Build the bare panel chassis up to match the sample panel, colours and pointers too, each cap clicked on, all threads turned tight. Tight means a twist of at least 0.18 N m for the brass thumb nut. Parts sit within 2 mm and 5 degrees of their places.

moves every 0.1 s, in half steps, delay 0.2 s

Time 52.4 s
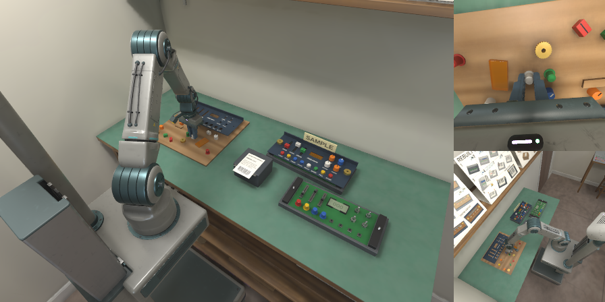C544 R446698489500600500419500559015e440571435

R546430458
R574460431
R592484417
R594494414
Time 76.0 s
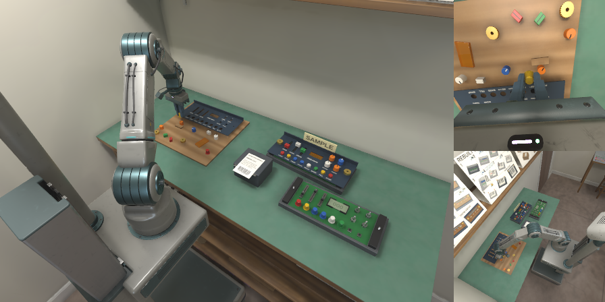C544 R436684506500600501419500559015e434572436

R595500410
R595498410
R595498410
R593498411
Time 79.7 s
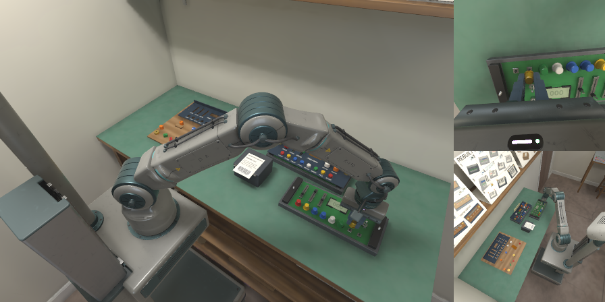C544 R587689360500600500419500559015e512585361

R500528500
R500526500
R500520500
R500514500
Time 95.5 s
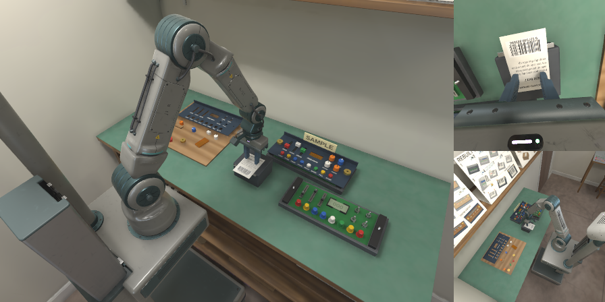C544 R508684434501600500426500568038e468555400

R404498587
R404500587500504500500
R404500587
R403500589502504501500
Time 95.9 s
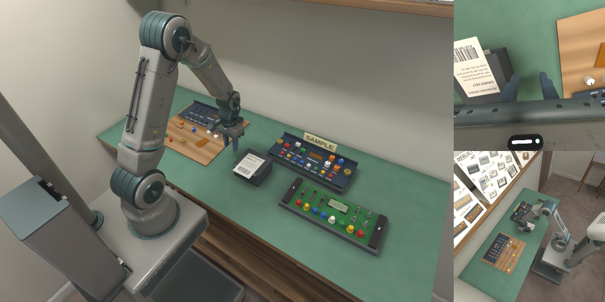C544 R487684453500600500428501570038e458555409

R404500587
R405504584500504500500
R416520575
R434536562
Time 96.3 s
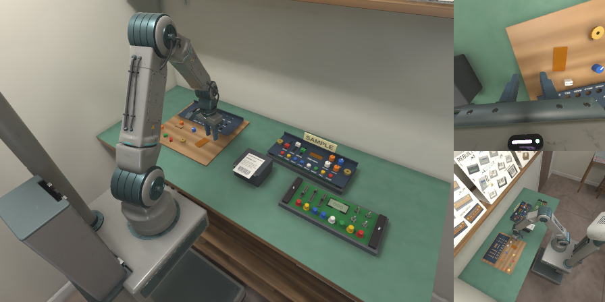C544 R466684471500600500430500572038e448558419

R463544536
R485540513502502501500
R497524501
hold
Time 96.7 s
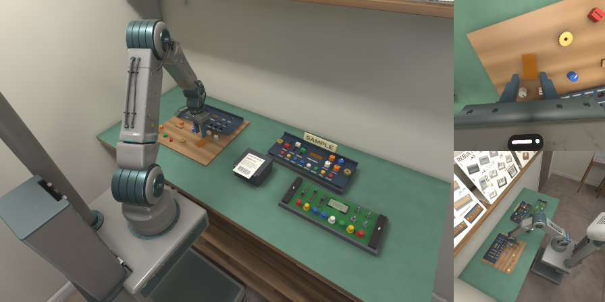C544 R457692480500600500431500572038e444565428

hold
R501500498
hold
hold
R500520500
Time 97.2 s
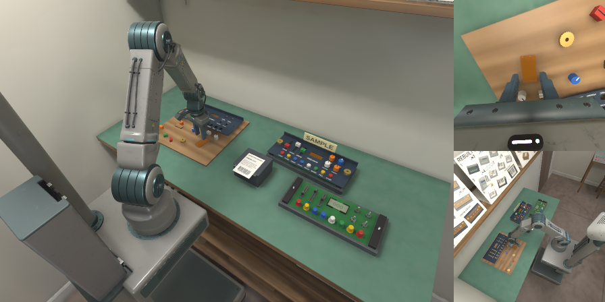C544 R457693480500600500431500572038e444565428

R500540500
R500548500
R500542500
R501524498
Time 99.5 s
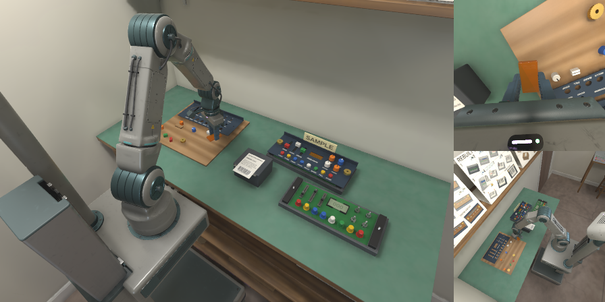C544 R479684463500600500451500587031e453557415

R602500424500532500500
R602500424498532499500
R602500424498532499500
R602500424501532498500
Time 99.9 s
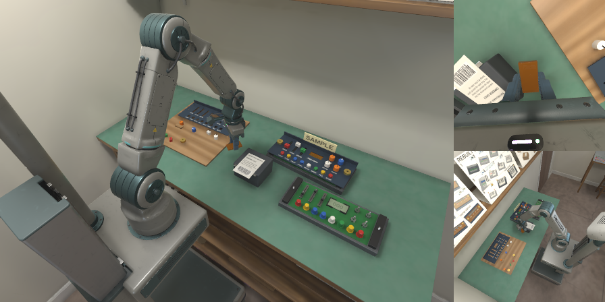C544 R501684447499600500472500596031e463557409

R602500424501530498500
R602500424500530500500
R601500426500532500500
R600500423498532499500
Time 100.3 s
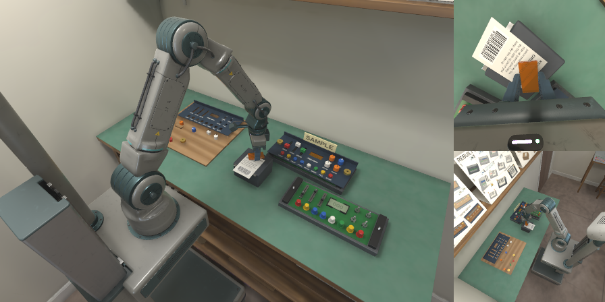C544 R522684431500600500494500600031e474559403

R600500423498532499500
R602500424500530500500
R601502426501530498500
R602500424501532498500
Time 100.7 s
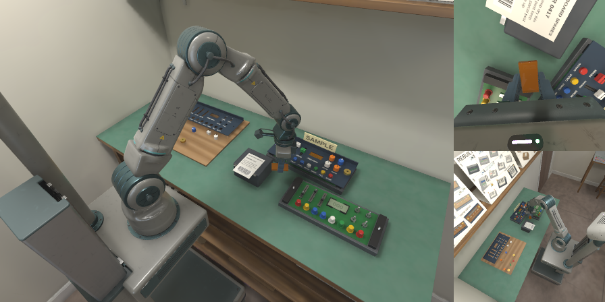C544 R544684414500600500518500598031e485565399

R602500424500532500500
R602500424500532500500
R599502425499530497500
R590508432499528497500
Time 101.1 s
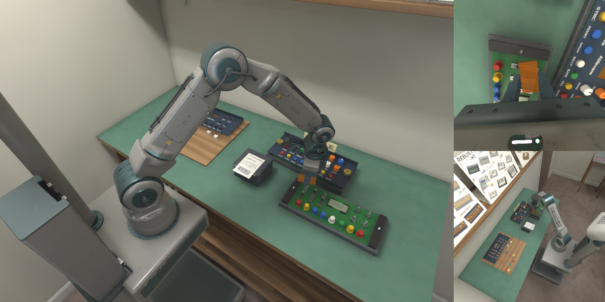C544 R565684398499600500540500592031e498574394

R576516443500524500500
R551526462500516500500
R526530481501508498500
R509518495
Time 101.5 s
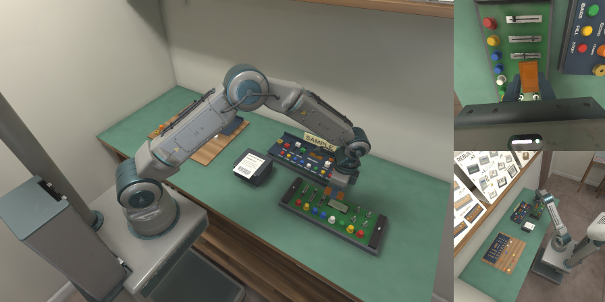C544 R583686384499600500557501582031e508585388

hold
hold
R498500499
hold
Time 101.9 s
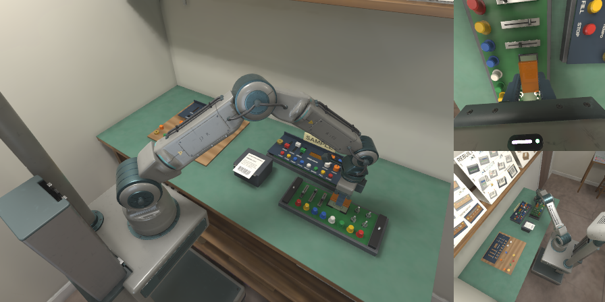C544 R585689383500600500559500581031e510587388

hold
R499512502
R501524503
R502528501
R501522498
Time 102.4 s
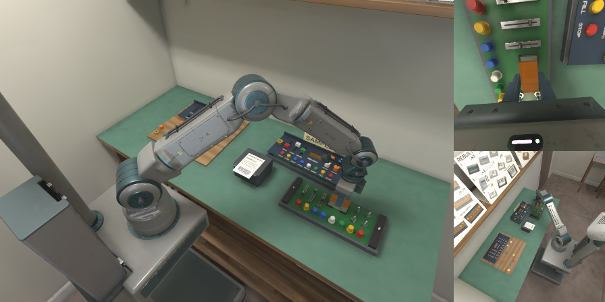C544 R585692383500600500559500581031e510588388

R498516499
R498512499
R500510500
R500508500
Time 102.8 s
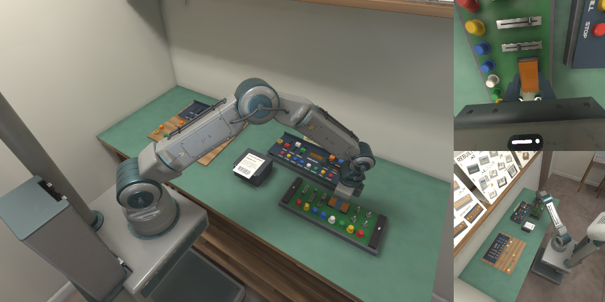C544 R585696383500600500559500581031e511590388

R500506500
R500506500
hold
hold
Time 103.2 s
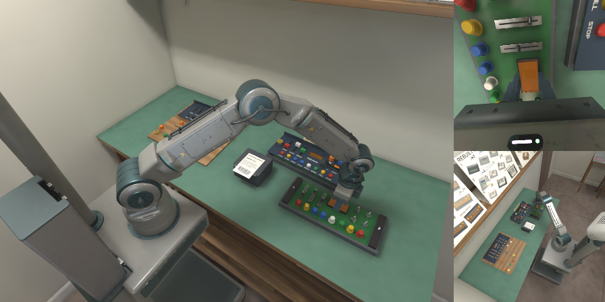C544 R585697383500600500559500581031e512591388

R500502500500500500510
R500502500500500500506
R500500500
hold
hold
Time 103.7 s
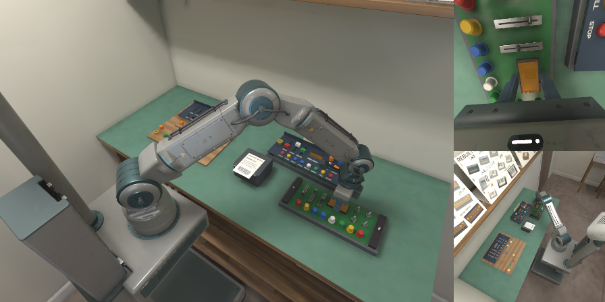C544 R585698383500600500559500581037e512591388

hold
R500480500
R496458503
R487438518
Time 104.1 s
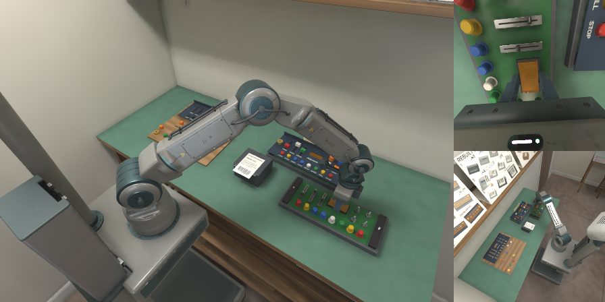C544 R585697383500600500559500581037e512590388

R472434540500500500481
R452454570
R432480592
R425496604
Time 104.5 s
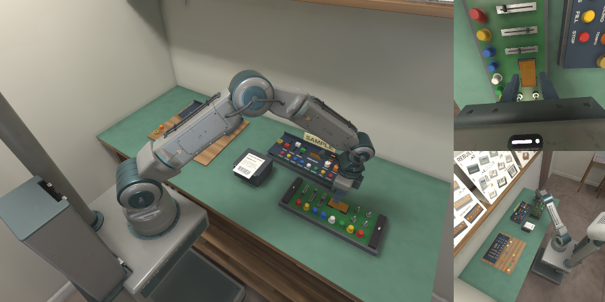C544 R581685389501600500559499581018e504581392

R425500604
R426500602
R427500603
R427500603499500502500
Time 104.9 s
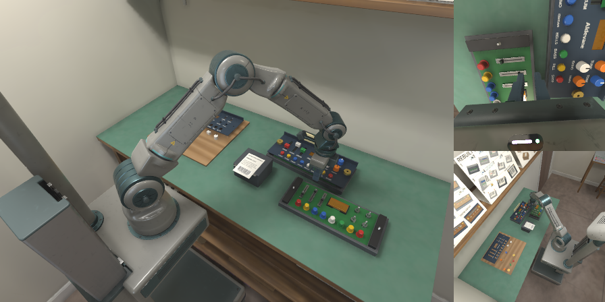C544 R566684411501600500559499581018e493574403

R426500602
R426500602
R426498602
R427498605500498500500
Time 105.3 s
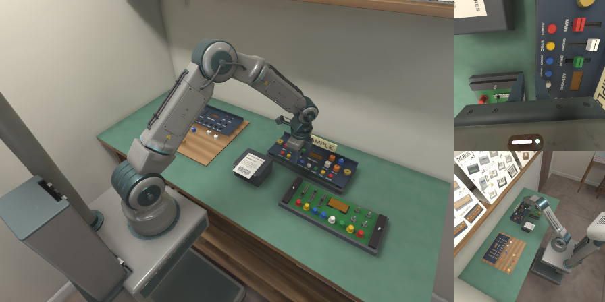C544 R550684432500600500559500581018e483572414

R427500605
R427500603
R426500602
R426500602
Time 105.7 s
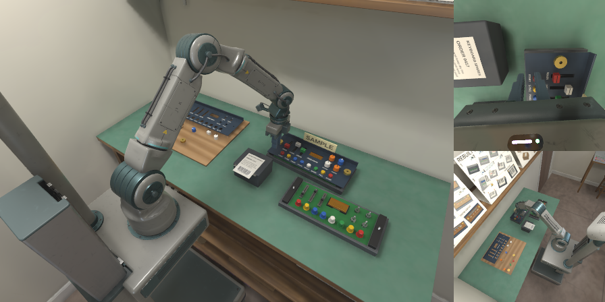C544 R535684455500600500558500582018e472572423

R426502602
R427500603
R427500603
R427500603
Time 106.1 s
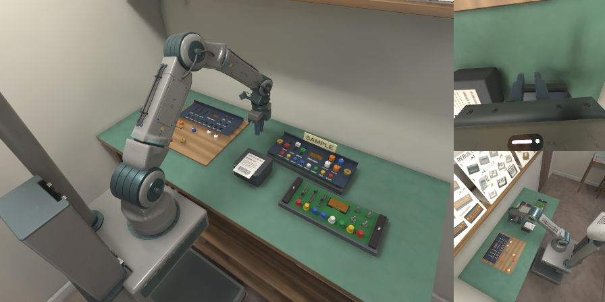C544 R519684477500600500558500581018e463576432

R425500604
R425500604
R426502602
R427502603
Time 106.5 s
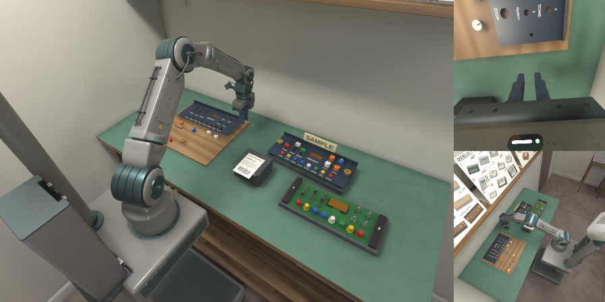C544 R503684499500600500558500581018e454583441

R427500603
R427500603
R428504601
R435514591
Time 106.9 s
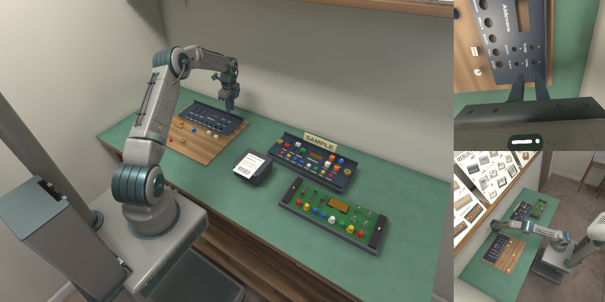C544 R488684521500600500558500581018e448596450

R446524576
R466530548
R485532522
R497520505
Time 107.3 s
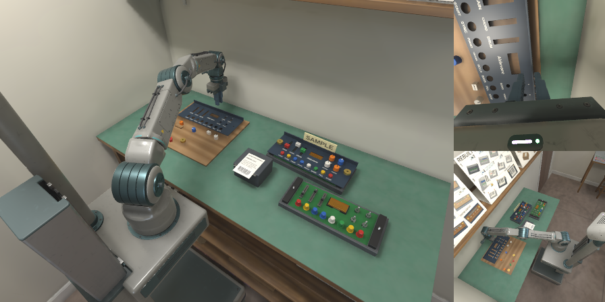C544 R475687539500600499558500582018e448617457

hold
hold
R500500500
R500500500
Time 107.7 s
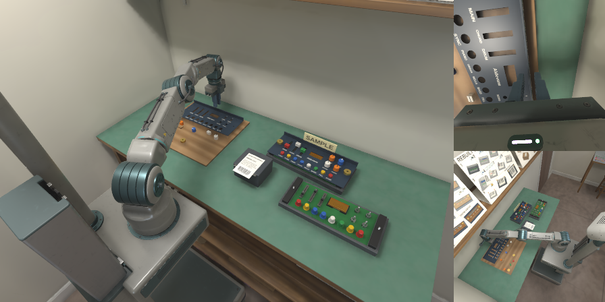C544 R474691540500600500558500581018e448619457

hold
R500502500
R501518498
R501534498500498500500
R501542498
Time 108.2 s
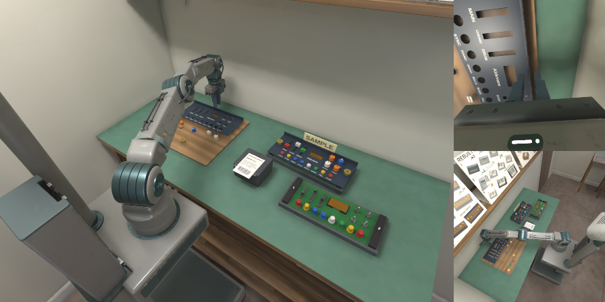C544 R474692540500600500558500582018e448620457

R501538498
R499522497
R500506500
hold
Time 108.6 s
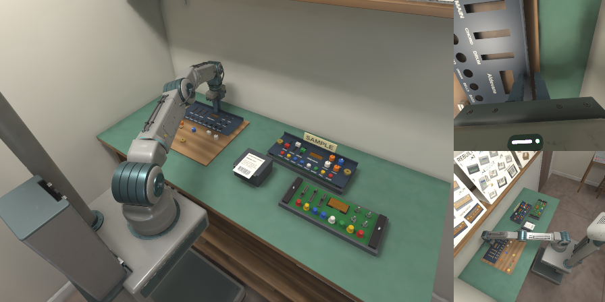C544 R474700540500600500557500582018e448623457

R501500498500500500482
hold
hold
hold
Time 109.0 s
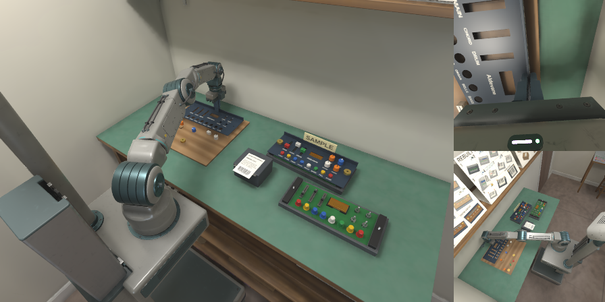C544 R474700540500600500557500582004e448623457

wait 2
R500478500
R501454498
R506422492
R516408481
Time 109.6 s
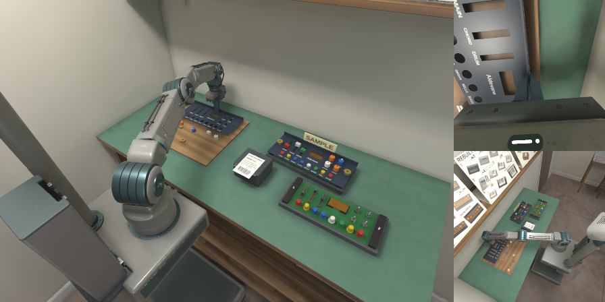C544 R474697540500600500557500582004e448620457

R535418459
R551444433
R563470417
R568488412
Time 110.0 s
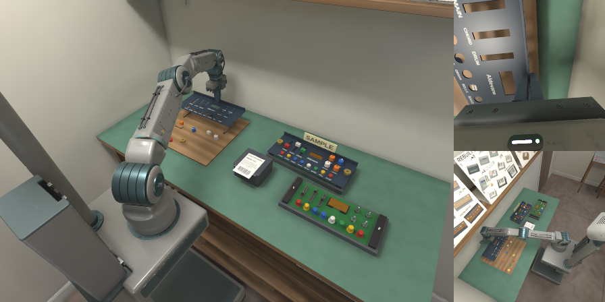C544 R479681534500600501557499582004e448601452

R568498412497502501500
R569498415
R568496412
R568496412
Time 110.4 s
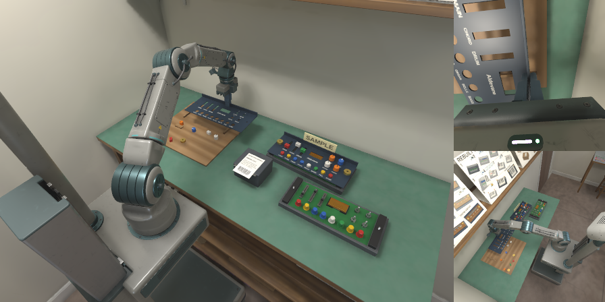C544 R493679515500600501558500582004e452587444

R568498412
R569498415
R569498413
R569498413
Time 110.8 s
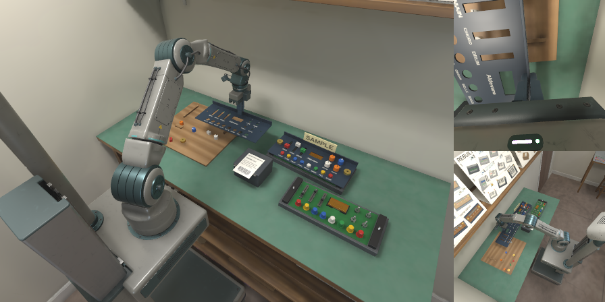C544 R508679497500600500558500582004e459579436

R568498412
R568498412
R568498412
R569498415
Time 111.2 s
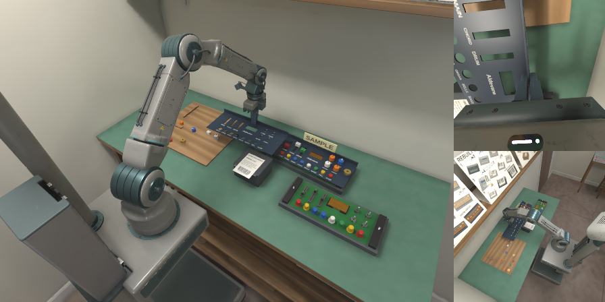C544 R522679479500600500558500582004e466574429

R569498415
R568498412500502500500
R568498412
R568498412
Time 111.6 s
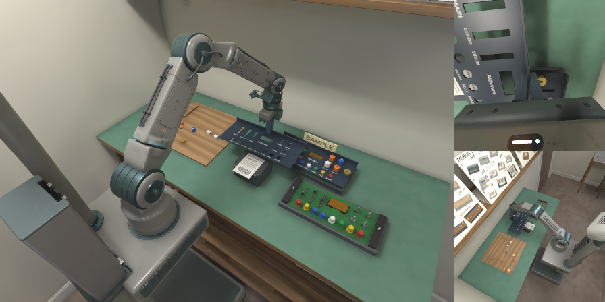C544 R537679460500600500558500582004e475572421

R569498415
R569498415
R569498413
R568498412
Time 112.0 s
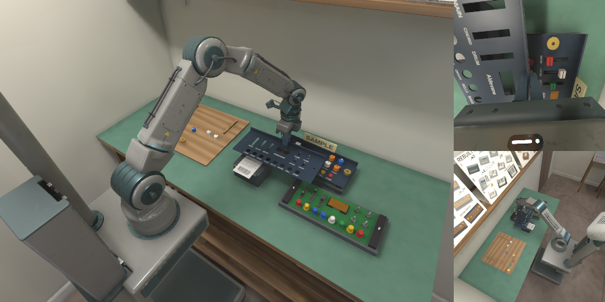C544 R551679442500600501558500581004e484573414

R568498412
R567498414
R569500415
R569500415
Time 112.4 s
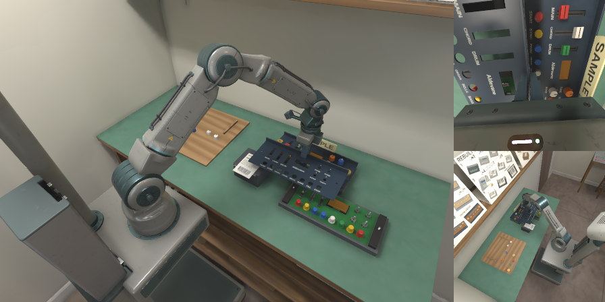C544 R566679423500600500558500581004e493576405

R568500412498502499500
R567504414
R560522424
R549542437
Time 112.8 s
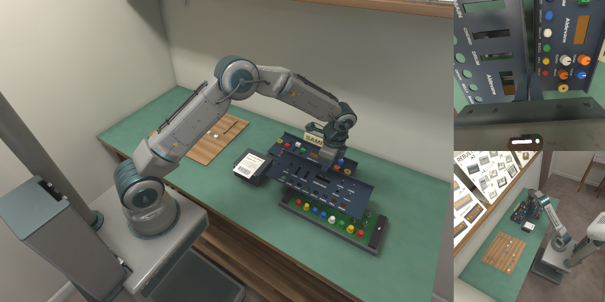C544 R580679405500600500559500581004e503582397

R529548461
R512540484500500500500
R502520496
R500506500
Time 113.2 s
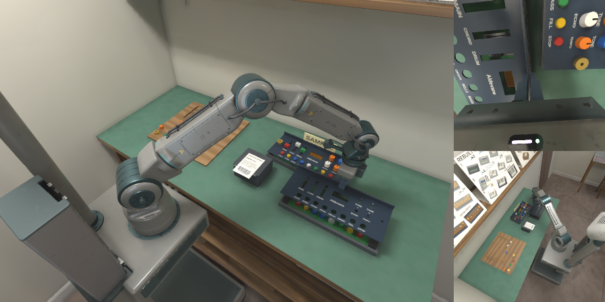C544 R589688393500600500559500581004e511590392

hold
hold
R497500501
R497504501
R497508501
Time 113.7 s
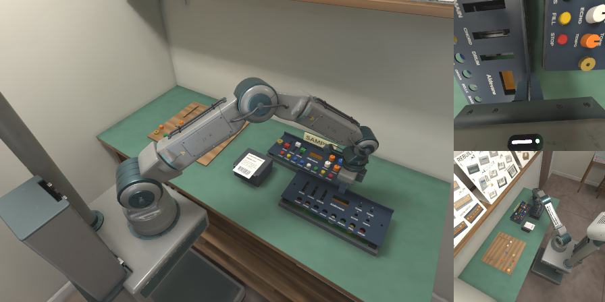C544 R589689393500600500559500581004e511591392

R500510500
R500508500
R500508500
R498508499
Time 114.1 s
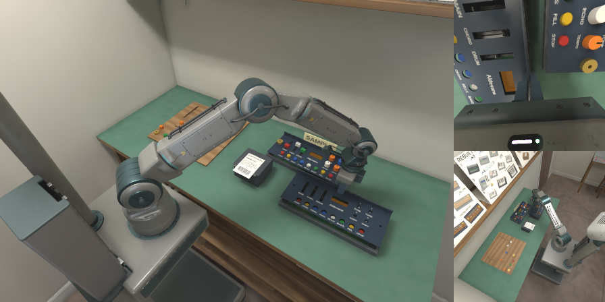C544 R589692394500600500559500581004e511592392

R498508499
R498508499
R500508500
R500506500
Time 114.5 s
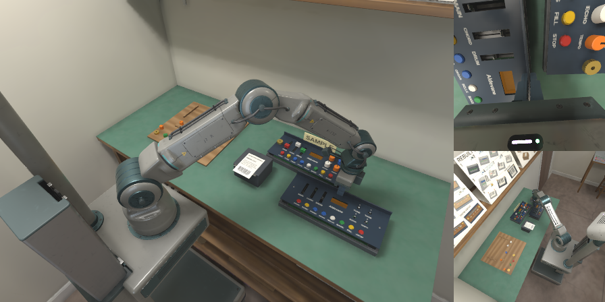C544 R589693394500600500559500581004e512593392

R500504500
hold
hold
R498502499500500500515
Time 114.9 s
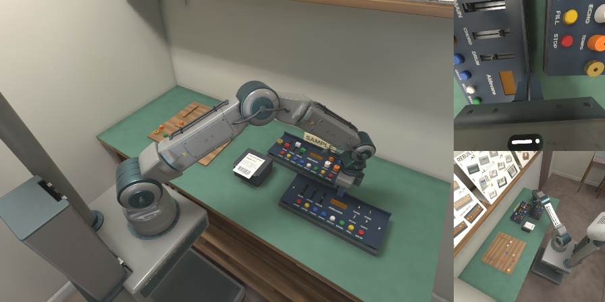C544 R589695394500600500559500581004e512594392

R498500499
hold
hold
hold
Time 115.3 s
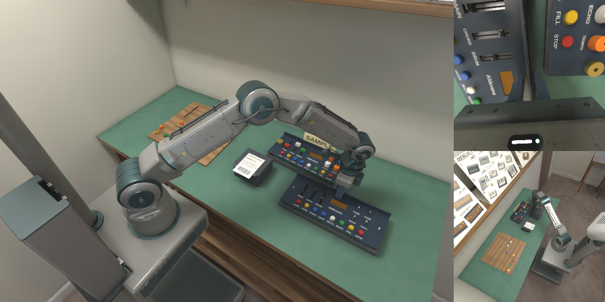C544 R589695393500600500559500581019e512594392

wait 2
R499480502
R494460504
R470448517500498500500
R443450533500496500515
R416466551500496500500
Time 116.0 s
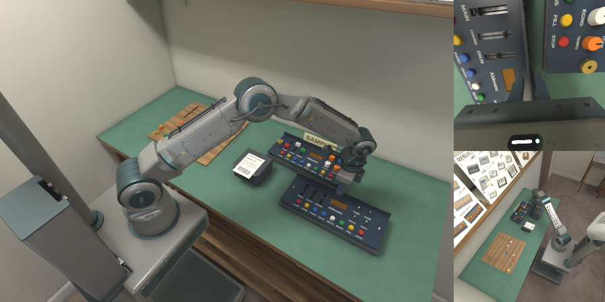C544 R586688395500600500558500581019e509588393

R399486559499496502500
R391498564499494502500
R389498563500494500500
R389498563500494500500
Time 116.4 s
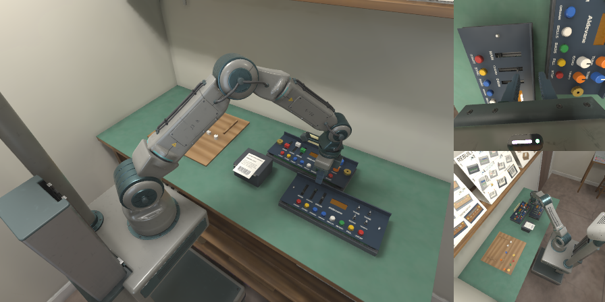C544 R567684407500600500555500583034e496574399

R389498563499494502500
R391500564499494502500
R391500564
R389500563500496500500
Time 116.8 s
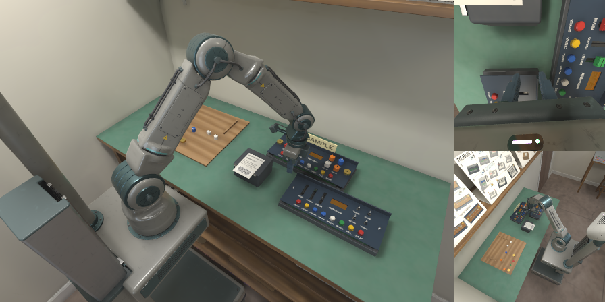C544 R543684420500600500552500586034e481565405

R389500563500494500500
R391498564499492502500
R391498564499494502500
R391500564500494500500
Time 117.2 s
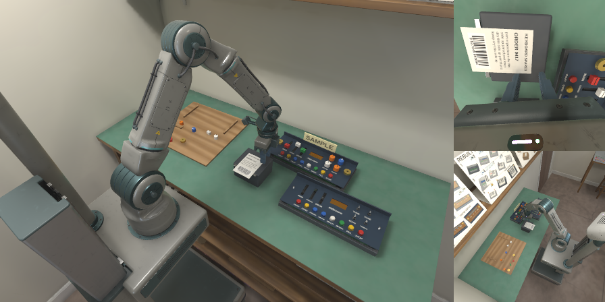C544 R520684434500600500548500588034e467559409

R391500562500494500500
R391500562502494501500
R391500564502494501500
R389500563499494502500
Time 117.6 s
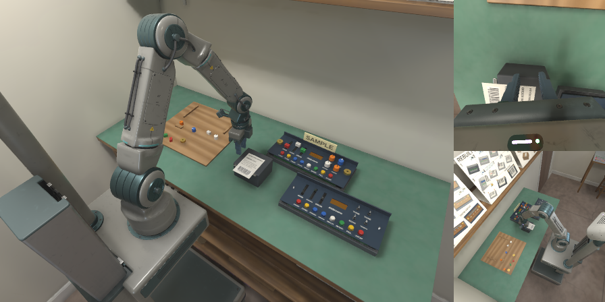C544 R497684447501600500544500590034e454556413

R391498564499494502500
R391500564500494500500
R391500564
R391500564500496500500
